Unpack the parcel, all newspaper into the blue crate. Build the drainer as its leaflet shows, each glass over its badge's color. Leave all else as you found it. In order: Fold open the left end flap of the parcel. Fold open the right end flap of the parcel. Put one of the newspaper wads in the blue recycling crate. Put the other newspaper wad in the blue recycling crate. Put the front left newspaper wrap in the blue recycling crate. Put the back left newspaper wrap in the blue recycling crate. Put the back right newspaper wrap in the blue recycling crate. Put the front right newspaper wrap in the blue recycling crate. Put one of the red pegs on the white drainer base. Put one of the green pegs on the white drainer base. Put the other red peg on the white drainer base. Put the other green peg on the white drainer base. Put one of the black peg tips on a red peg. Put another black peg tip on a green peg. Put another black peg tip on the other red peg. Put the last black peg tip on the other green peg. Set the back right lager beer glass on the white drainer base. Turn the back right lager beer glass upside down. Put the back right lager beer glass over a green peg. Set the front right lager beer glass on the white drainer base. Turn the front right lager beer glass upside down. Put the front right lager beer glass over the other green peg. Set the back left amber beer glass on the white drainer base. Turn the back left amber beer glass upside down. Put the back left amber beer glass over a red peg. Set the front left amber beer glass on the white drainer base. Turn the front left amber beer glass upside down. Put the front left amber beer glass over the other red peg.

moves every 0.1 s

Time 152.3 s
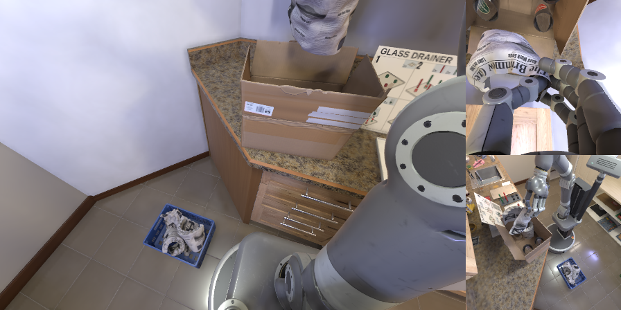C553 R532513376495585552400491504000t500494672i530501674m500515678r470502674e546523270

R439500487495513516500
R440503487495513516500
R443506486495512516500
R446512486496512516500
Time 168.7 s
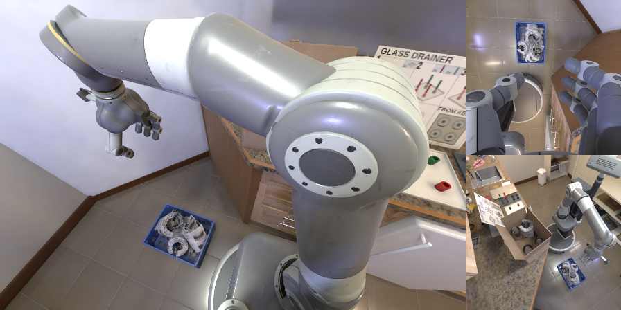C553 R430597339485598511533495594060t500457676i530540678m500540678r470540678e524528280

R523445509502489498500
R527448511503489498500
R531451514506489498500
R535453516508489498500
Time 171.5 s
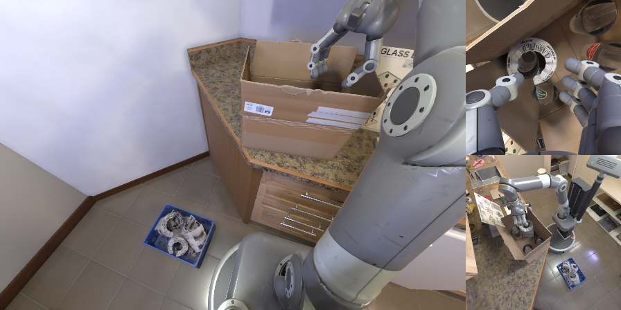C553 R571568371487599491431498572060t500457676i530540678m500540678r470540678e554527284

R499520502489500505500
hold
hold
hold
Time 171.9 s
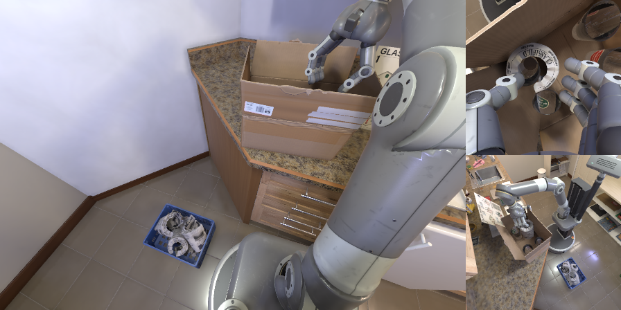C553 R570570372485598486431500573060t500457676i530540678m500540678r470540678e555529290

R500501501
R499503501t500505500i500496500m500496500r500496500
R493516508t500512500i500488500m500488500r500488500
R486531514t500512500
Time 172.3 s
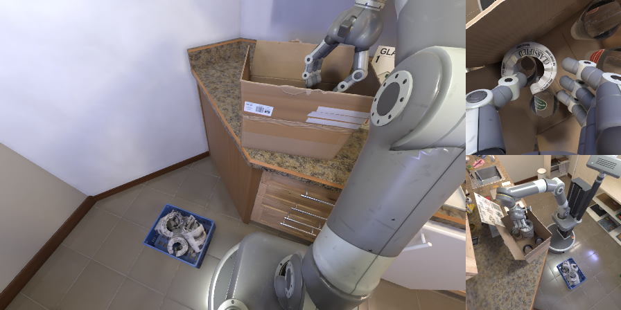C553 R568575374485598486431500573048t500463676i530534678m500534678r470534678e555529290

R486537515t500504500i500499500m500498500r500498500
R489534511t500507499i500498500m500497500r500498500
R494531506t500504500i500497500m500497500r500497500
R498529502t500506498i500496499m500496499r500496499
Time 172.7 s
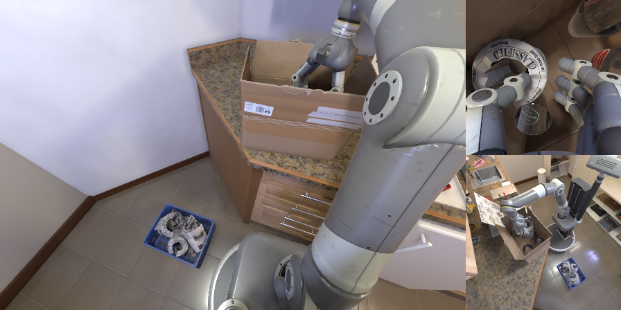C553 R564590378485598485431500573036t500470676i530529678m500529678r470530678e554530292

R499528500t500512497i500493499m500493499r500493499
R500525500t500502500i500500501m500499500r500499500
R500515500t500505499i500498500m500497500r500498500
R500505500t500495502i500500501m500501501r500500501
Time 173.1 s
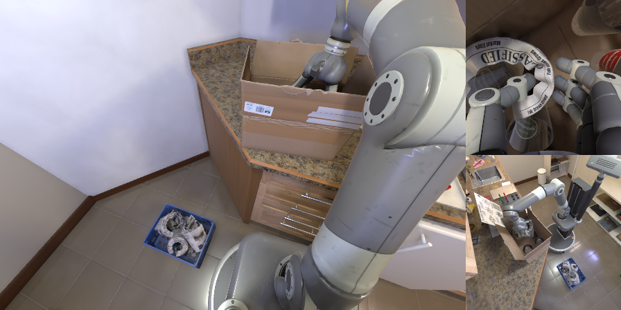C553 R564599378485598486431500573027t500476675i530527678m500526678r470526677e554530292

hold
Rt500501501i500497500m500497500r500497500
Rt500503501i500495500m500495500r500495500
Rt500504500i500495500m500495500r500495500
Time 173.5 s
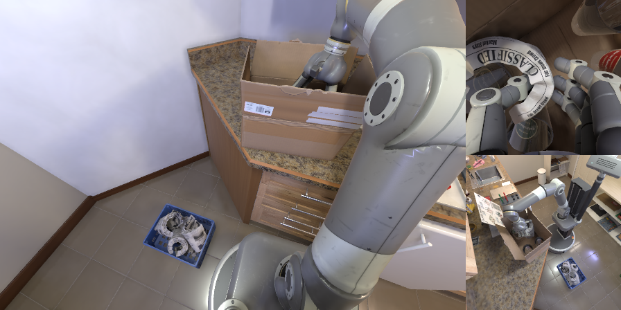C553 R564599378485598486431500573024t500476676i530523678m500523678r470523678e554530291

Rt500504500i500495500m500495500r500495500
Rt500505500i500495500m500495500r500495500
Ri500495500m500495500r500495500
Rt500505500i500495500m500495500r500495500
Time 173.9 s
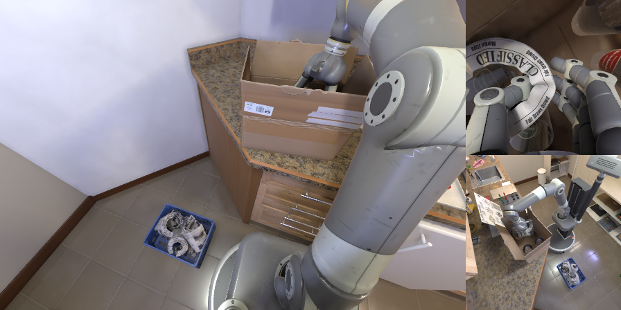C553 R564599378485598486431500573015t500480676i530518678m500518678r470518678e554530291

Rt500505500i500495500m500495500r500495500
Rt500505500i500495500m500495500r500495500
Rt500505500i500495500m500495500r500495500
Rt500505500i500495500m500494500r500495500
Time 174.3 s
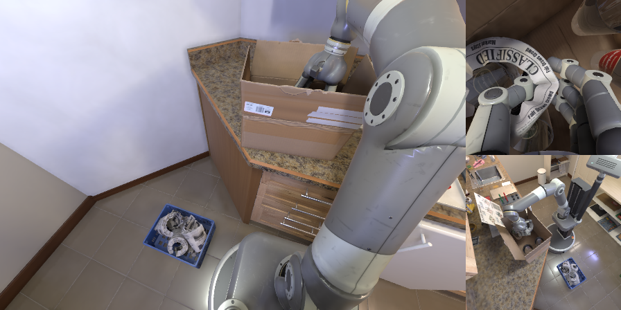C553 R564599378485598486431500573005t500485676i530512678m500514679r470512678e554530291

Rt500505500i500495500m500494500r500495500
Rt500505500i500495500m500493499r500495500
Rt500506500i500494500m500492499r500495500
Rt500502499i500494499m500496498r500495500
